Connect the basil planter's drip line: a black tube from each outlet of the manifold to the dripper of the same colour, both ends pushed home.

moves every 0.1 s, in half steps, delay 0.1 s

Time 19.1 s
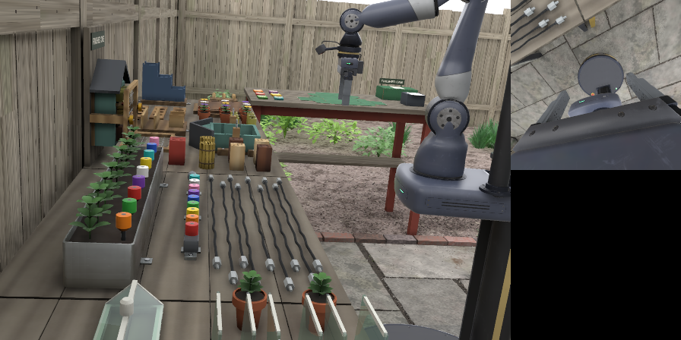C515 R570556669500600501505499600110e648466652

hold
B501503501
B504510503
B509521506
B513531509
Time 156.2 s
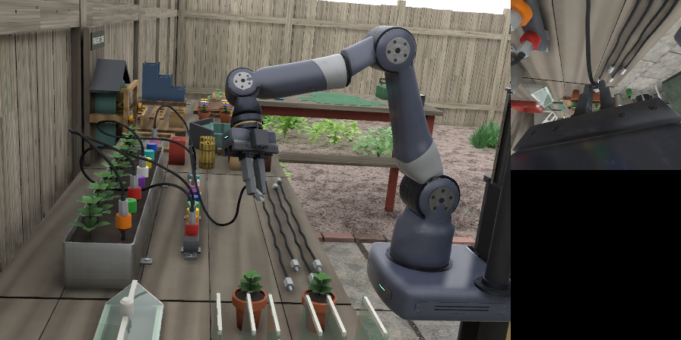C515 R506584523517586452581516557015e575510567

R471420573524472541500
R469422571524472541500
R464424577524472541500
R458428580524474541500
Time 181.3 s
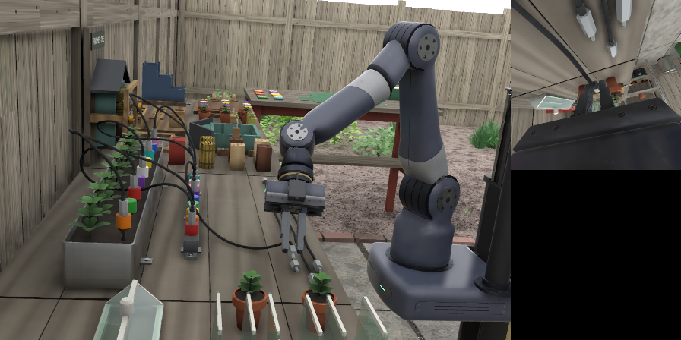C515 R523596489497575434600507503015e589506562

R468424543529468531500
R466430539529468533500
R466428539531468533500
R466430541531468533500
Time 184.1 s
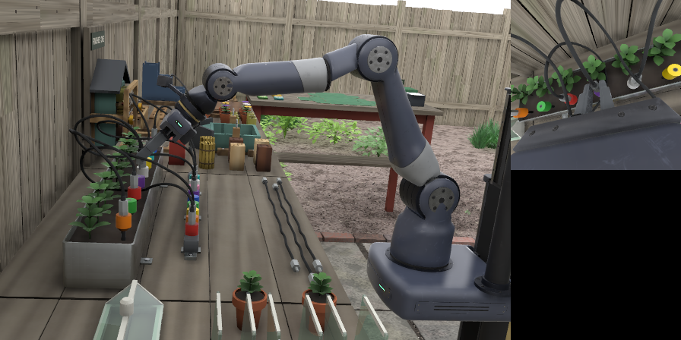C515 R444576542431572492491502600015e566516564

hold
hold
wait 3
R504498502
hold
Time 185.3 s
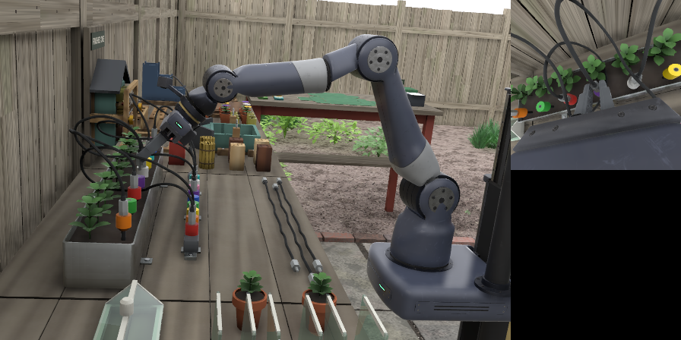C515 R443577542430571492491502600015e566516564

R500512500
R502512502
R502510502
R502510502
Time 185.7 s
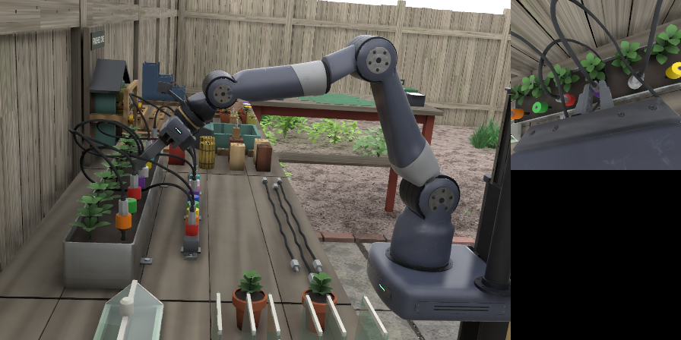C515 R443580542430571492491502600015e565516564

R502512500
R502512502
R502514502502500498500
R502514502502500496500
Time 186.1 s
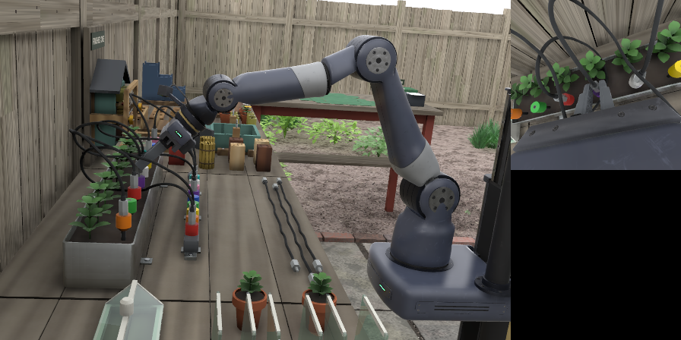C515 R443581542429570492491502600015e565516564

hold
hold
R500520504501500494500
R500528504501500492500
R500530504501500492500
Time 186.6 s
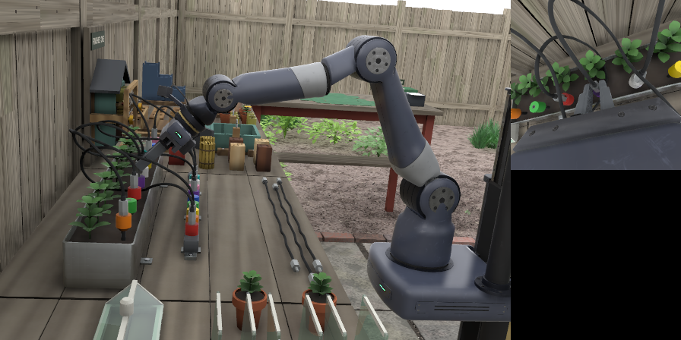C515 R443582542430571492491502600015e564517564

R500538504
R500544504503502490500
R498552504503502486500
R498558504504500484500
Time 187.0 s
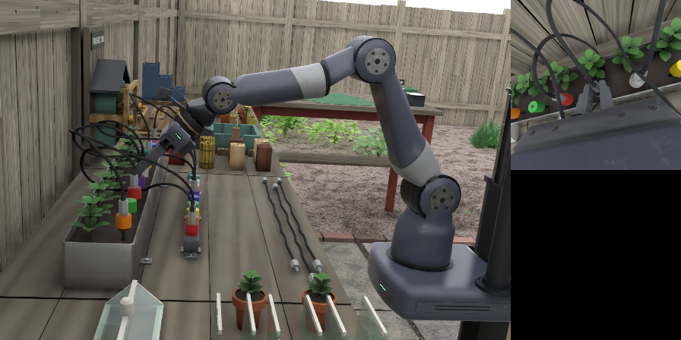C515 R443583542430571492491502600015e563517563

R498558504
R498558504502500484500
hold
R498546504501500488500
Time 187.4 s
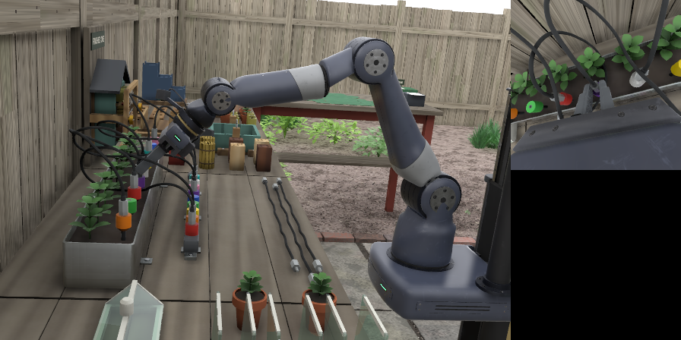C515 R443583542431572492491502600015e563517563

R500530504501502494500
R500518504500502496500
R502506504500502498500
R502498504500500500500
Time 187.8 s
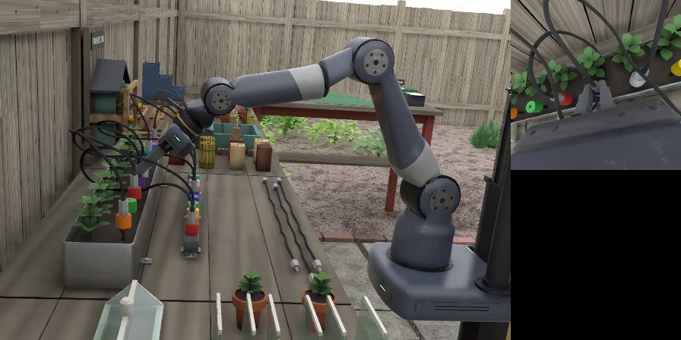C515 R443584542431572492491502600015e564517564

R502494504500500502500
hold
hold
R502494504500500502514
R502496504
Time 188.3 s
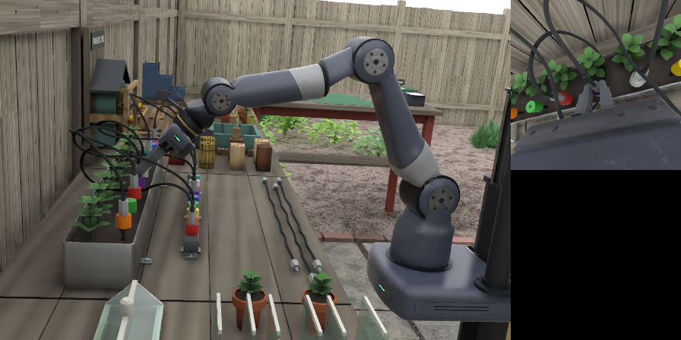C515 R443584542431572492491502600015e564517564

R502498504
R504500502500502502500
R508498503
R514492501
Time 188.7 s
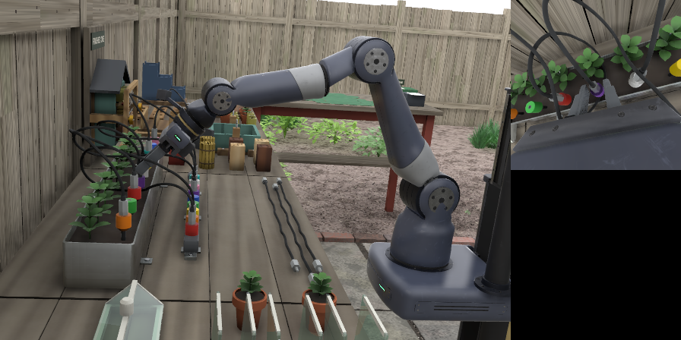C515 R443583543430571492491502600029e564516564

R530484505
R546474506
R560456508
R569440509
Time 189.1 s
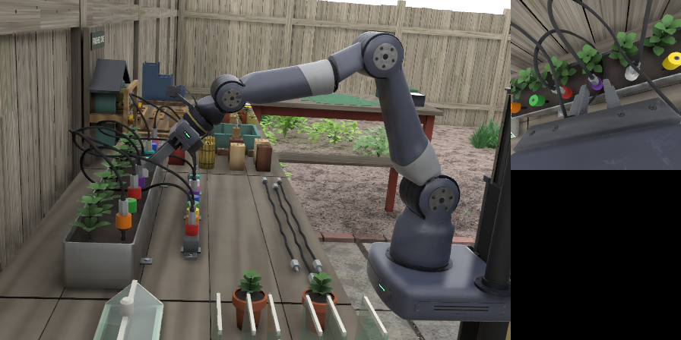C515 R449580543429570492491502600029e570513565

R574416507498502498500
R572406503495506493500
R571432495486516481500
R570470485477526468500
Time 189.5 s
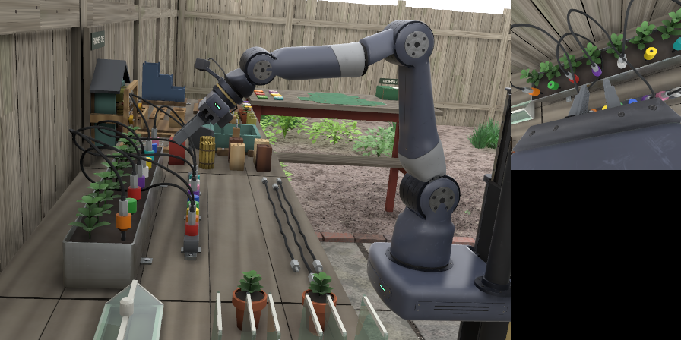C515 R467561544432573493495505600029e589505568

R564500478471530463500
R559514476469532463500
R555522475469532463500
R555524475471532463500
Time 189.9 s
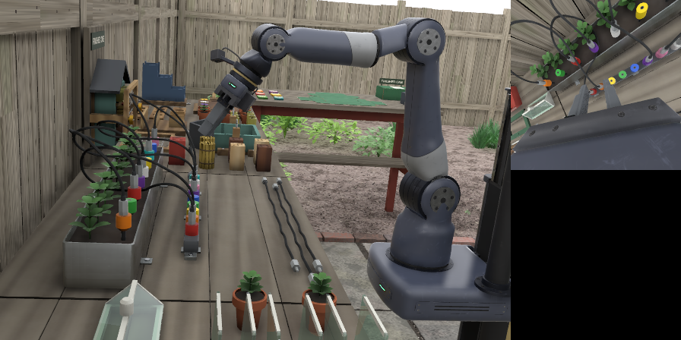C515 R480562539451586489522525594029e591505568

R555526475471532463500
R555528475471532463500
R557530475471532463500
R557532475471532465500
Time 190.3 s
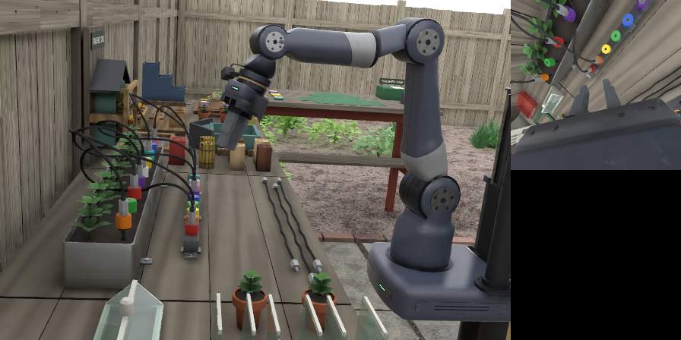C515 R490567534469593480548533581029e590505568

R558538478471532465500
R558544478469530465500
R558550480469530463500
R558552480471532463500
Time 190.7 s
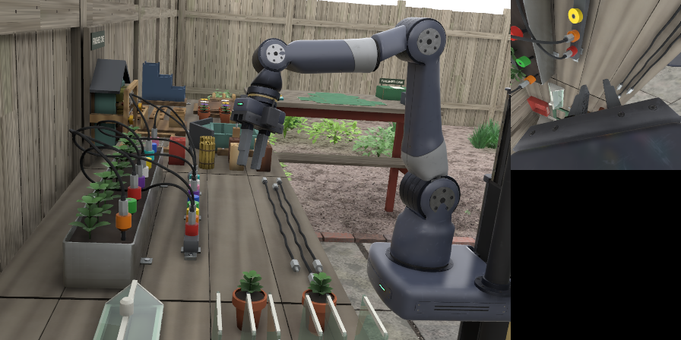C515 R505577528490592462577532555029e592504569

R560552480471532463500
R560552480471532465500
R556552479471532465500
R554554479471530467500
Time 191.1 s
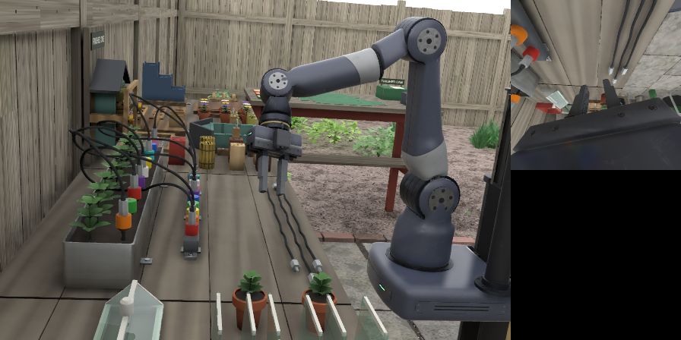C515 R516588524501584446593519531029e592504570

R545560476477524472500
R533562473482518480500
R518548478491510489500
R509530487
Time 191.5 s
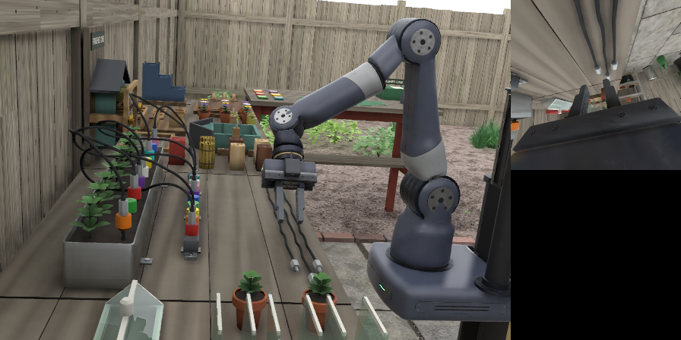C515 R527602517506571430600501509029e587506570

R503516494
hold
R500500500498500500500
hold
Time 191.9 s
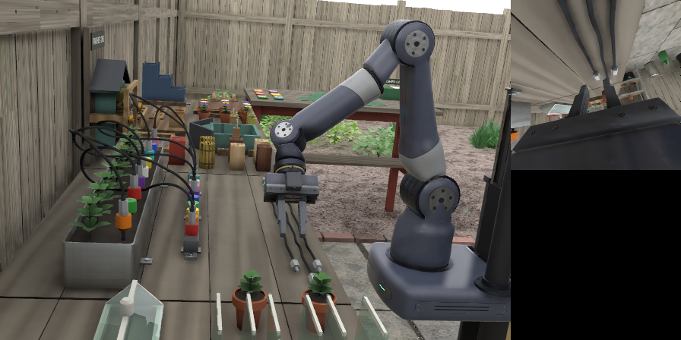C515 R527605516506571430600501509029e586506569

hold
R502498502
hold
R501504494
R502514480
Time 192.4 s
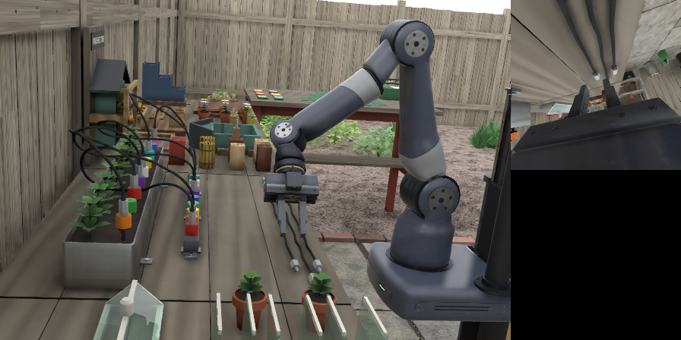C515 R527605516506571430600500509029e585506569

R501522466
R502528458
R502530460500498500500
R503530470
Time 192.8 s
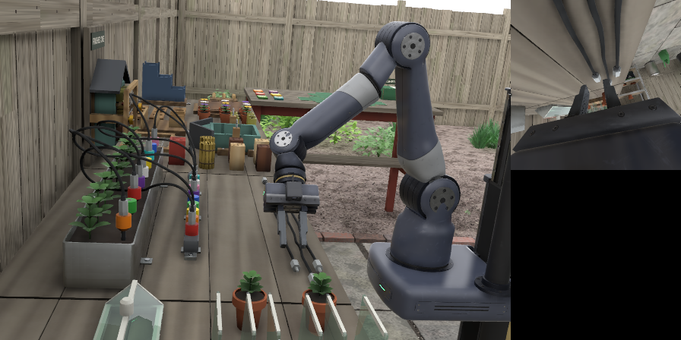C515 R527611508506571430600500509029e580508565

R502526482500500500500
R501520492
R500512496
hold
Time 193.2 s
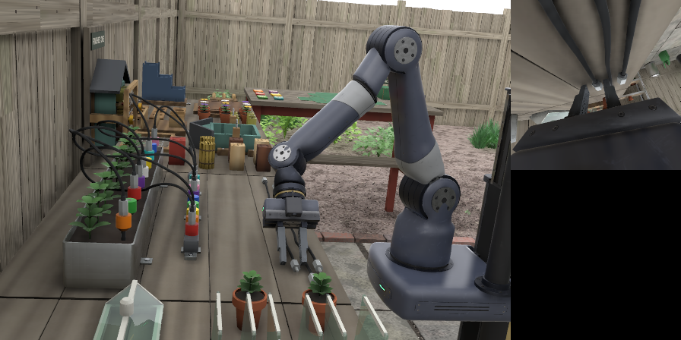C515 R527616504507571430600500509029e577510563

R502502500
R502502500500500500471
hold
hold
hold
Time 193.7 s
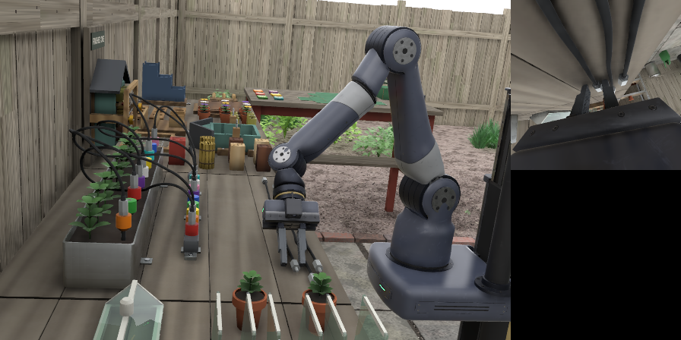C515 R527616504506571430600500509017e577510563

hold
hold
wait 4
R501482506
R499458514
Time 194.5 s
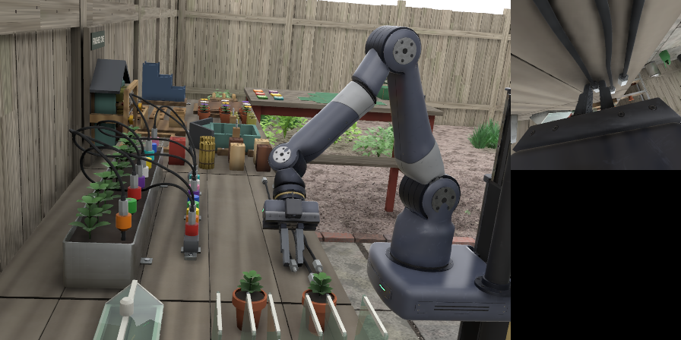C515 R527615505506571430600500509015e578510563

R493436527506496505500
R488430537511490509500
R477438548519484516500
R467454553526480523500
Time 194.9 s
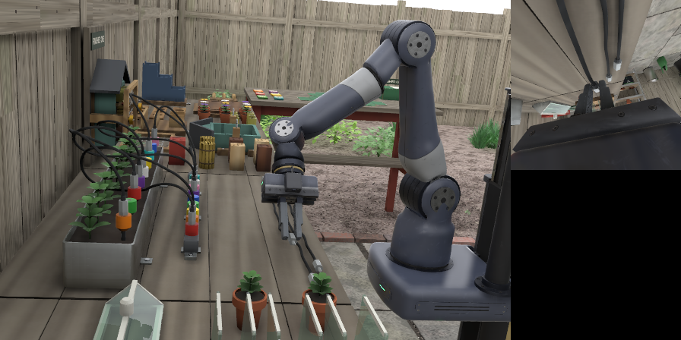C515 R525602511506575434599505514015e585506566

R461470552530476527500
R461480552533474529500
R459488552533474531500
R457488552533474531500
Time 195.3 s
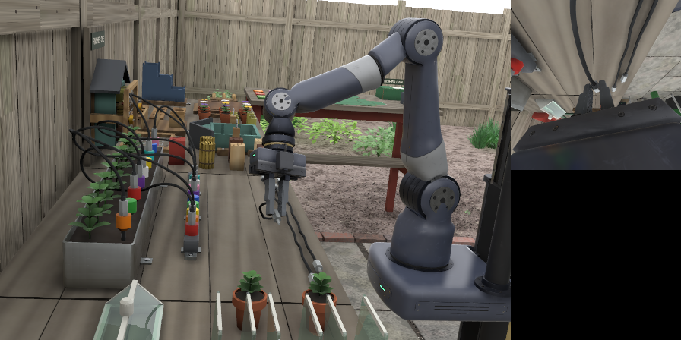C515 R516596522499589454592519535015e590505568

R457488554533474531500
R457488554533474529500
R455486552533474529500
R455486552533474531500
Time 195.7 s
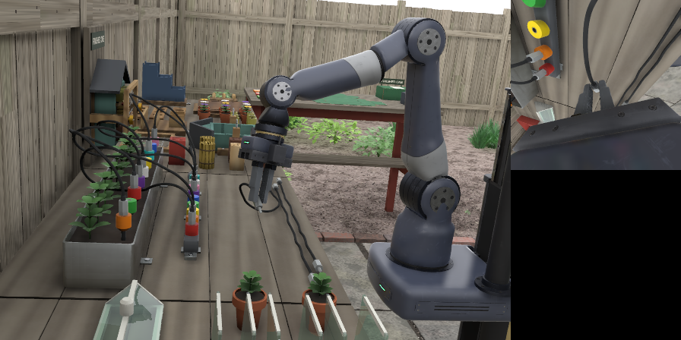C515 R507593534485596476577526559015e591505568

R455484552533474531500
R455484552533474531500
R455482552533474531500
R455482552533474531500
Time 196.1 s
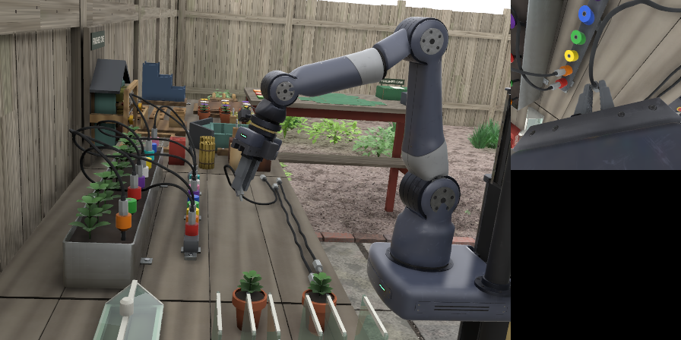C515 R496590545466594495556524579015e593504569

R455480552531474531500
R453482552531474529500
R451484549533476529500
R451492545531476529500
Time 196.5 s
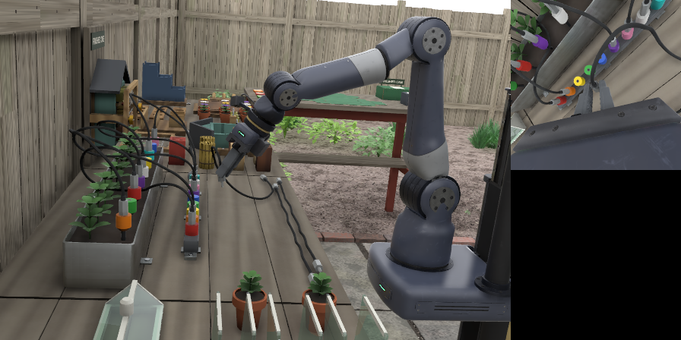C515 R486586556445583508534513593015e594504570

R446510541526480525500
R444528535518486518500
R456534522511492511500
R473528511
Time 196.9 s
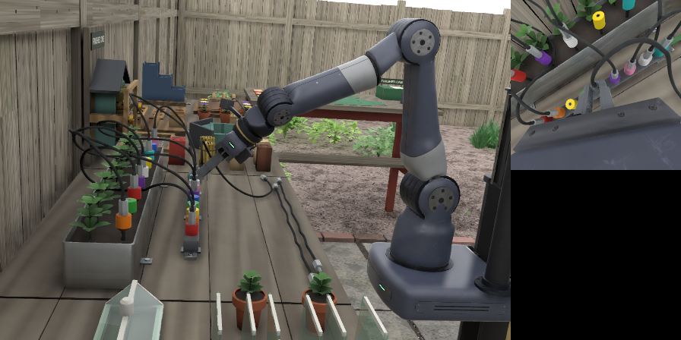C515 R474589564431572513519501598015e589505570

R487516505
R496506502
hold
hold
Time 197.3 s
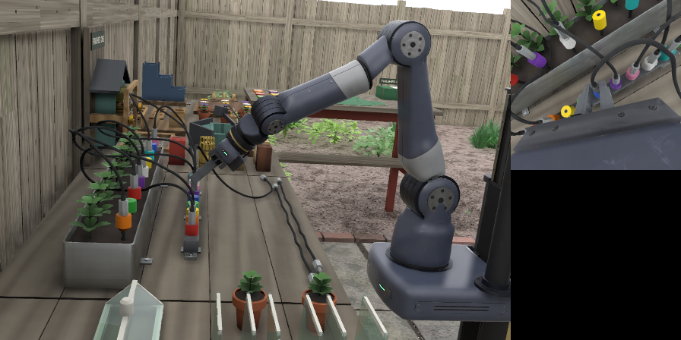C515 R471593564431571513519500598015e584507569

hold
R500502500
R498508500
R498512500
R500512500
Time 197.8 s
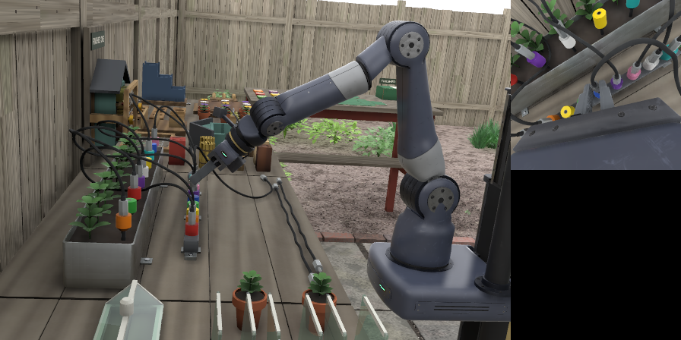C515 R471594564431571513519500598015e583507569

R502512500
R502512502
R502510502
R500510502
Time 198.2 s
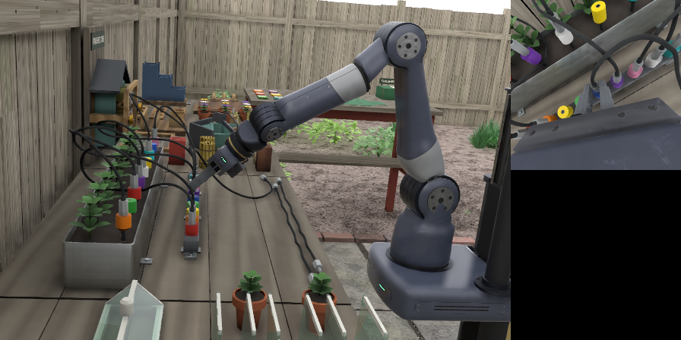C515 R471597564431571513519500598015e582508569

R500514502
R500514502
R500514502
hold
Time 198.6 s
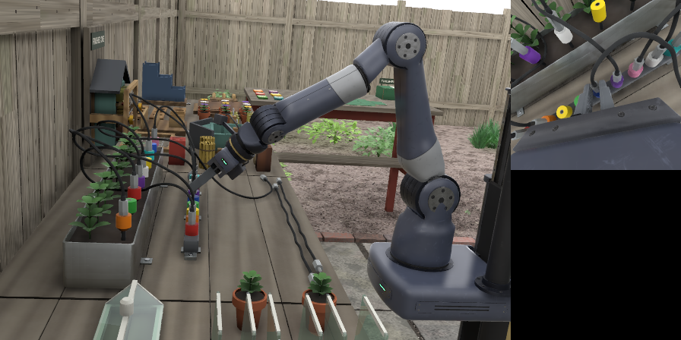C515 R471598564430570513519501598015e581508569

hold
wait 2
R498516502498500496500
R498522502499500494500
R498530502499500494500
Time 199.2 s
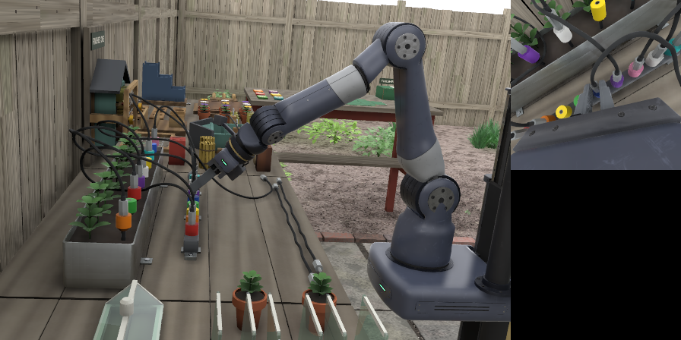C515 R471598564430571513519501598015e581508569

R498536502499500492500
R498542502499502490500
R498548502499502490500
R498552502497500488500
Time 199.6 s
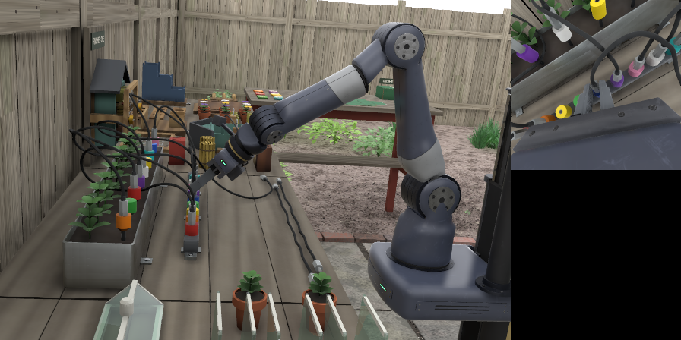C515 R471599564431571513519501598015e580508568

R498558502497500486500
hold
hold
R498542502499500490500
